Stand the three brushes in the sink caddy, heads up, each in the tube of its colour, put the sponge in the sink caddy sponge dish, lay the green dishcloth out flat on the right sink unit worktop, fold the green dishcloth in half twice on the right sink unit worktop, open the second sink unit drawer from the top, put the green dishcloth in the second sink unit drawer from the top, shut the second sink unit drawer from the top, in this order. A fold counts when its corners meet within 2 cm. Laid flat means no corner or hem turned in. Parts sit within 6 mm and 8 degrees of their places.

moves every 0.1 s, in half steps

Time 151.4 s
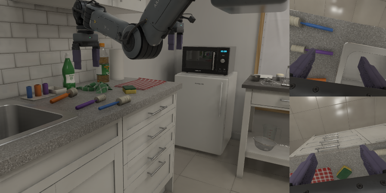C513 R539512557500600500450500414094e598395559 L442527491500600500450500414094e497500424

hold
R500496500 L500496500
R500486500e500486500 L500488500e500488500
R500474500e499474501 L500474500e500472500
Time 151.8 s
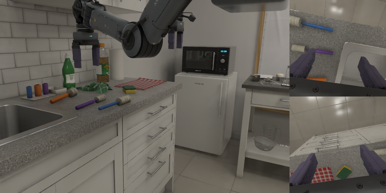C513 R539509556500600500450500414094e598394559 L443525491500600500450500414094e497499424

R499464501e499462501 L500462500e500462500
R500454500e501458499 L500454500e499458501
R500448500e506454497 L500450500e499456501
R500450500e503454497 L500450500e499456501
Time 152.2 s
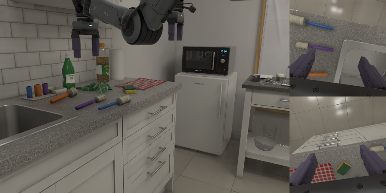C513 R539499557500600500450500414094e599385558 L442515491500600500450500413094e497490425

R500458500e500458500 L500454500e500458503
R500462500e500460500 L500458500e501460501
R500464500e499462501 L500462500e501460501
R500462500e499460501 L500462500e500460500
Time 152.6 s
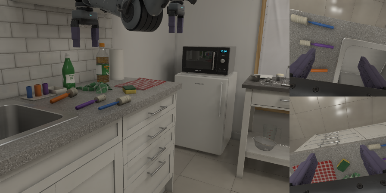C513 R539490557500600500450500414094e599375558 L442506491499600500450500413094e497481425

R500462500e499460501 L500462500e500460500
R500458500e500460500 L500458500e501458501
R500458500e500458500 L500456500e501458501
R500460500e500460500 L500458500e501458501
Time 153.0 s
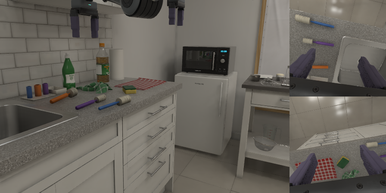C513 R539480557500600500450500414094e599364558 L442495491499600500450499413094e497470425

R500460500e500460500 L500460500e501460501
R500460500e500460500 L500460500e501460501
R500466500e496462501 L500466500e503462500
R500478500e493470504 L501478499e504468499
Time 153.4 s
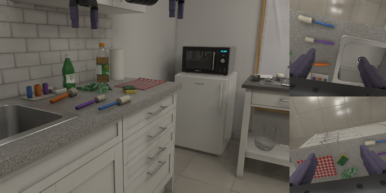C513 R539473557500600500450500414094e598358558 L442489491500600500450500413094e497463425

hold
hold
L500500500
hold
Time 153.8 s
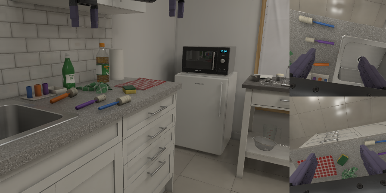C513 R539473557500600500450500414094e598356559 L442488491500600500450500414094e497461424

hold
hold
L499504496499502501500
L496514484497504506500
L493532470493510510500
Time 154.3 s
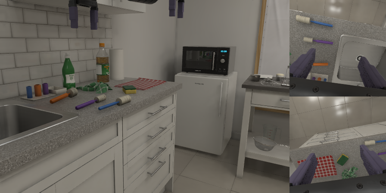C513 R539473557500600500450500414094e598356559 L442491489497600498448497415094e497462423

L494550456488516514500
L497562445486524517500
L505576431481530518500
L517588420476538518500
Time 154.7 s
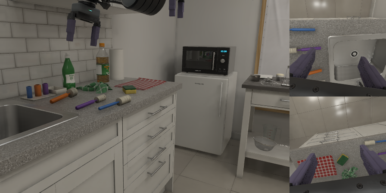C513 R539473557500600500450500414094e598356559 L442506475483598487433479429094e498470410

L532598413473546515500
L552606405473554512500
L577612398472560505500
L601614391470562498500
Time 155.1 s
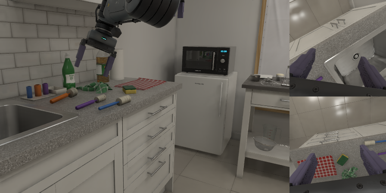C513 R539473557500600500450500414094e598356559 L456530454468592477413462469094e502478384

L621610386470566492500
L639600376472566485500
L651588371473562478500
L653572374478558474500
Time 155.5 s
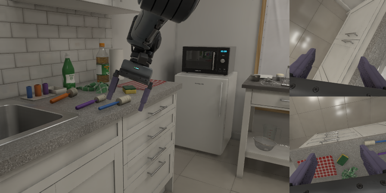C513 R539473557500600500450500414094e598356559 L488551426467591475407472523094e509477357

L649554378481552471500
L635534386483544471500
L616520401486534474500
L590510424489526480500
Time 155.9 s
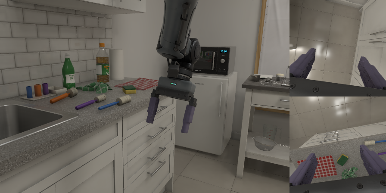C513 R539473556500600500450500414094e598356559 L516558402477594473416495554094e513471338

L560504450493518487500
L529502475496508493500
hold
hold
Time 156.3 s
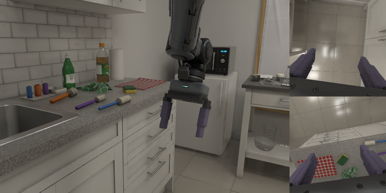C513 R539473557500600500450500414094e598356559 L522558397480594472419500559094e514469335

L499500501
hold
R500504500500500503460
R497512500498502507460
R493524501497504511460
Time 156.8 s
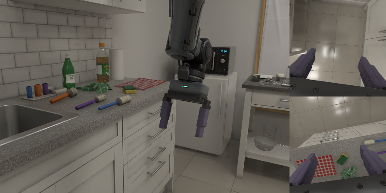C513 R539474557497600500449498414090e599357559 L522558397480594472419500558094e514469335

R489542503495506521460
R487554504495510527464
R490560504497512528500
R494562506498516530500
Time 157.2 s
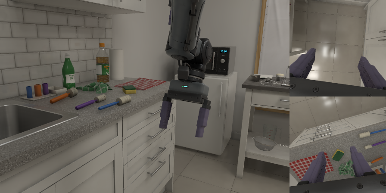C513 R536485558480598497445486418054e609369564 L522558397480594472419500558094e514469335

R500564506500520528500
R506564506500524525500
R513564504502526523500e559578498
R521564505504528518500e552568494
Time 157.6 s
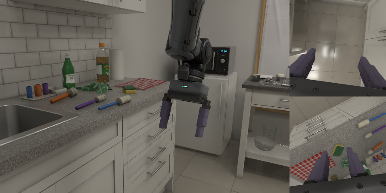C513 R538499559461592503435475428040e622387566 L522558397480594472419500558094e514469335

R530562502504530513500
R535560499504532510500
R541560496503532506500
R538552496503528503500
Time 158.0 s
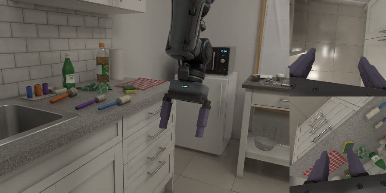C513 R545512559456589515422471445040e632400563 L522558397480594472419500558094e514469335

R530536496503520500500
R517520497503512500500
R508508500
hold
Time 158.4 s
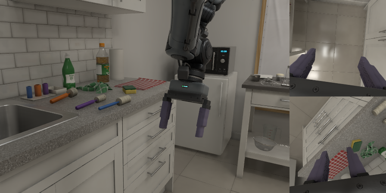C513 R550518558458588521417471453040e635406561 L522558397480594472419500558094e514469335

hold
hold
hold
R499502499
R500506497500502500500
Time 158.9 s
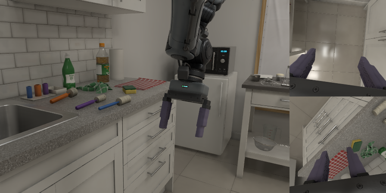C513 R550518558458588521417471453040e636406561 L522558397480594472419500558094e514469335

R503508494499504501500
R503510492499506501500
R504516490500508500500 L500500500
R506518486501508501500e529546475
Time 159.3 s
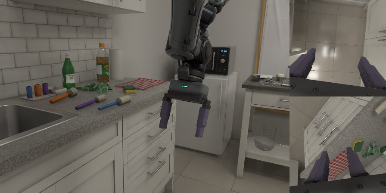C513 R550521556458588523415471457040e640414557 L522558397480594472419500558094e514469335

R510520485501510501500e533550468
R514524483500512500500e536554462
R516526482499514499500e537558455
R520528481500516497500e538562447
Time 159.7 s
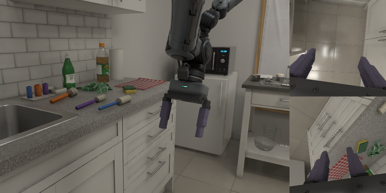C513 R553526553461588526411471464040e646424551 L522558397480594472419500558094e514469335

R526528478499518496500e538562438
R532530475497520494500e538562430
R536532474497520491500e537560423
R541532471497520489500e532558416
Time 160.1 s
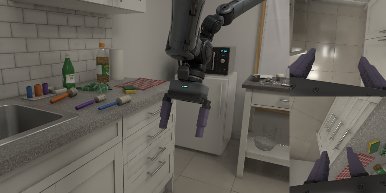C513 R560532548469590530406475478040e655437535 L522558397480594472419500558094e514469335

R547532468497522489500e530552410
R551532464496522487500e527548404
R553530460493520484500e521542401
R556530454490520484500e516536401
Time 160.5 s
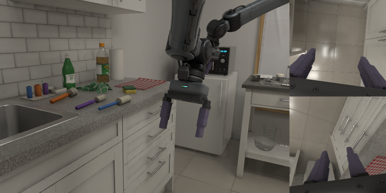C513 R573540539485594529401486497040e662450509 L522558397480594472419500558094e514469335

R557528453490520484500e511530403
R559524451489520483500e506524405
R555520450489518483500e501518410
R552518450489516483500e499512415
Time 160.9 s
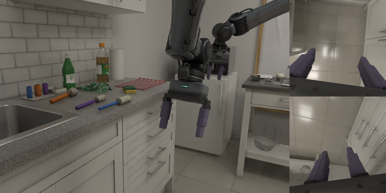C513 R584545529499597523401497510040e662453493 L522558397480594472419500558094e514469335

R549516450489514486500e496508424
R543514453489512486500e493506432
R539510457490512487500e492504440
R530506462490510490500e492502452
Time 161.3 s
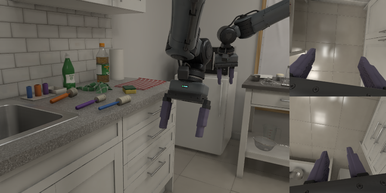C513 R594548518512598514402509520040e661454477 L522558397480594472419500558094e514469335

R525504471492506491500e492500460
R517504478494504494500e493500470
R512504483496504496500
hold
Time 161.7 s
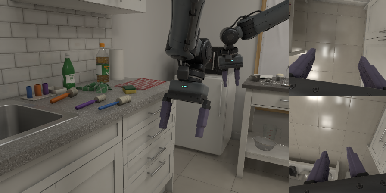C513 R598549513517598509404514523040e660455470 L522558397480594472419500558094e514469335

hold
R500500500
hold
hold
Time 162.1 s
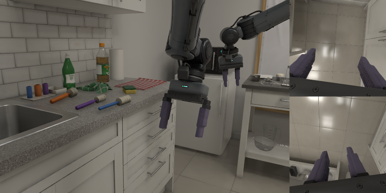C513 R598549513517598509404515523040e660455470 L522558397480594472419500558094e514469334

B501499500
B506496500
B513491501
B519486501
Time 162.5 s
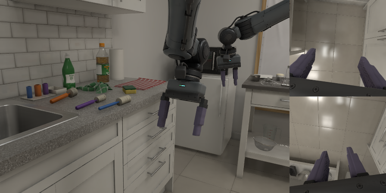C513 R596549517517598509404514523040e659454473 L520558401480594472419500558094e513469337

B525482502
B531478502
B536475502
B541471502
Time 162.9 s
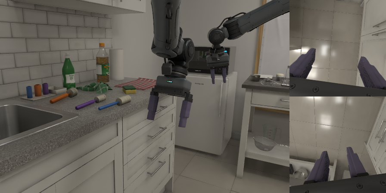C513 R588549533517598509404514523040e652454489 L513558417480594472418500558094e506469352

B545468503
B549465504
B552463504
B554462503
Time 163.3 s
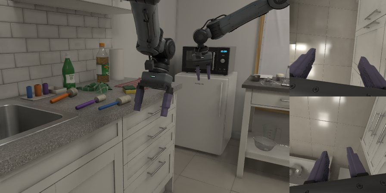C513 R576549558517598509403514522040e640454514 L502558441480594472418500557094e496469375

B556461503
B557460503
B557459504
B556460504
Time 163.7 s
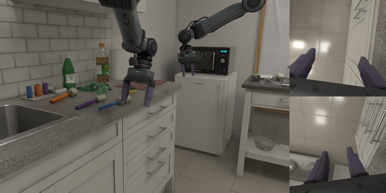C513 R562549587517598509403514520040e626455542 L489558469480594472417500556094e484469402

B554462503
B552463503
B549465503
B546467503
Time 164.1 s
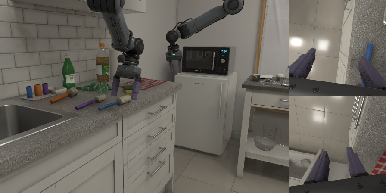C513 R547549615517598509403514519040e610455574 L476558496481594471417500555094e470469433

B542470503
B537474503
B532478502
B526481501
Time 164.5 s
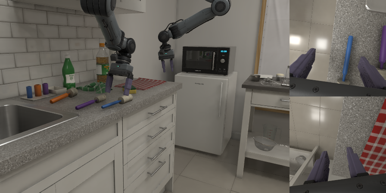C513 R538549631516598510403514519040e602455591 L467558512481594471416500555094e462469449

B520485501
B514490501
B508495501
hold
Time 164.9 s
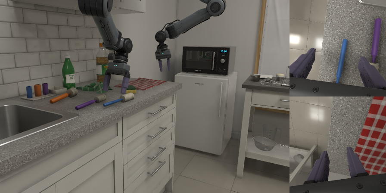C513 R536549635516598510403514519040e599455595 L465558516481594471416500554094e460469453

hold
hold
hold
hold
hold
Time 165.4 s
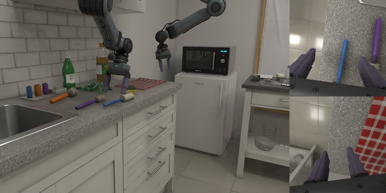C513 R536549635516598510403515519040e600455595 L466558516481594471416500554094e460469453

L503506514500500500460
L505514531500500500460
L508528548500502500460
L509544552500502500460
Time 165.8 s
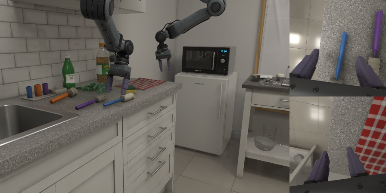C513 R536549635516598510403515519040e600455596 L467563523481594471417500555065e460474463

L508556540500500500467
L504558521
L500542508
L500524503
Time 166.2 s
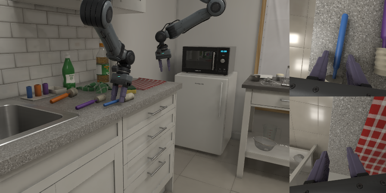C513 R536549635516598510403515519040e600455596 L467573528481594471416500555040e458477470

L501512499
hold
hold
L499500499501500499460
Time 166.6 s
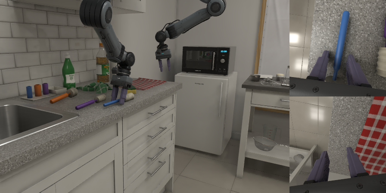C513 R536549635516598510403515519040e599455595 L468574528481594471416500555040e457477470

hold
L500500500
hold
hold
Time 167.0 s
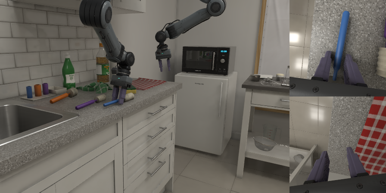C513 R536549635516598510403515519040e599455595 L468574528481594472416500555023e457477470

hold
hold
hold
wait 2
L499484501
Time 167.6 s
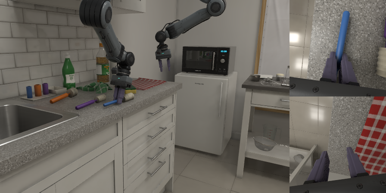C513 R536549635516598510403515519040e599455595 L468574528481594472416500555012e457477470

L496468501501500501500
L483452503506496503500
L469442505513490504500
L450450509521484505500
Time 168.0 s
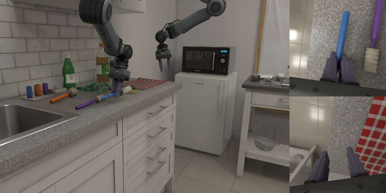C513 R536549635516598510403514519040e599455595 L464564528481595476414496552012e458474463

L440466510525480506500
L435474513528480506500
L436478515528480506500
L438482513528478506500
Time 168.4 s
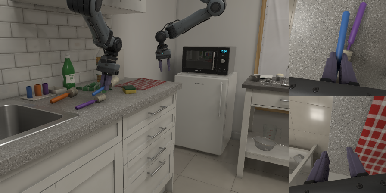C513 R536549635516598509403514519040e599455595 L449558531478597494408481533012e448465453

L439482515530478508500
L440482513530480508500
L442482512530480508500
L442482512528478506500
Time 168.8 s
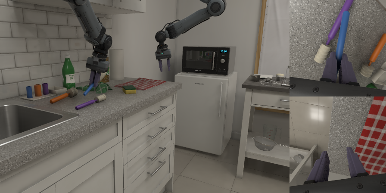C513 R536549635516598509403514519040e599455595 L437554534473596510405472515012e442459449

L442480512528478506500
L443480510530480508500
L446482510530480508500
L445482512530480508500
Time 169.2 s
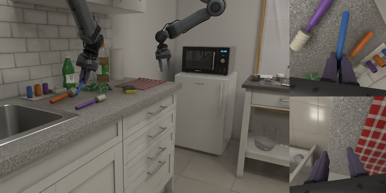C513 R536549635516598509403514519040e599455595 L424550536466590526406467493012e441453445

L443482510528478506500
L442480509528478506500
L443480510528480509500
L445480509528480509500
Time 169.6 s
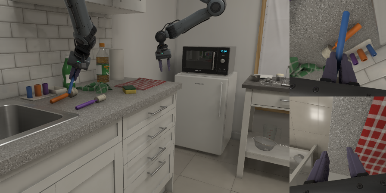C513 R536549635516598510403514519040e599455595 L412546539456581538411466470012e441451443

L443480508530478508500e499498499
L442478509528478506500
L442478509528480506500
L442480509530480508500
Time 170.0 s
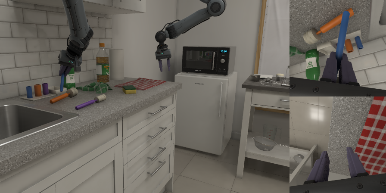C513 R536549635516598510403514519040e599455595 L399541541445569547419471449012e441452443

L440480508530478508500
L440476508528478506500
L440476508528478506500
L438478508527478507500
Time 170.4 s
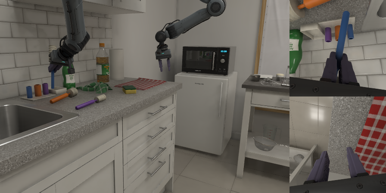C513 R536549635516598510403514519040e599455595 L385536542434556550431480431012e443455445

L436478509527480507500
L429476510530480508500
L425476512528480506500e494524534
L423482519523482506500e488524539
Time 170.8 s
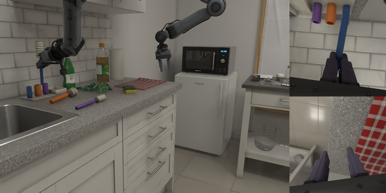C513 R536549635517598510403515519040e600455595 L370531545423541550443493418012e443460451

L422488523517486506500
L427496529511492503500
L437502530506496500500
L454504525
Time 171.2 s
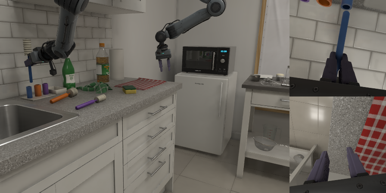C513 R536549635516598510403514519040e600455595 L354530551419534547449500414012e439465461

L473502515
L487500507
hold
hold
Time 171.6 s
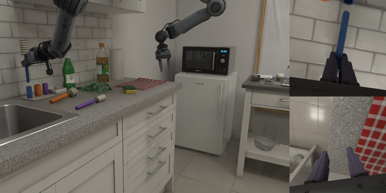C513 R536549635516598510403515519040e599455595 L350530553419535547450500414012e438466464

L500506500
L500514500
L500522500
L500526500
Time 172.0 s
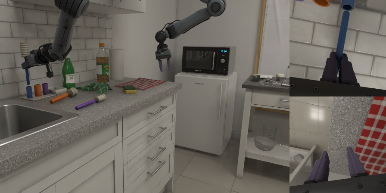C513 R536549635516598510403515519040e599455595 L350534553419534547450500414012e438467466

L500528500
L500530500
L501534499
L500540500
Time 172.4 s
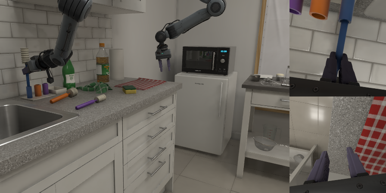C513 R536549635516598510403515519040e599455595 L350541553419534547449500414012e440470470

L500544500
L501542501e502512537
L501534499500498500500e500508531
L500522500
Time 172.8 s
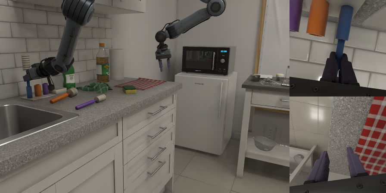C513 R536549635516598510403514519040e600454596 L350550553419534547450500413012e440473478

L500510500
hold
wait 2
L500500500500500500518
hold
